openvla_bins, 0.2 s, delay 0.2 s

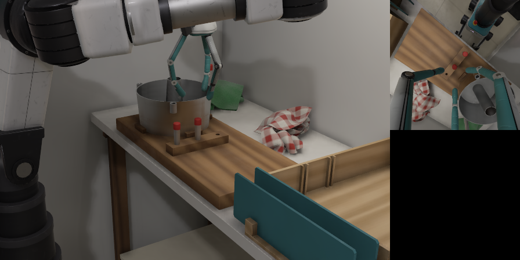R 9 -94 1293, 0 93 38, -64 -29 71, 64, tips 0 -38 199, 33 19 200, -33 19 200. Camera 1333, 0 -93 -37

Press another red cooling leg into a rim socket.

128 133 130 128 128 128 94 128 128 128 128 128 128 128 128 128
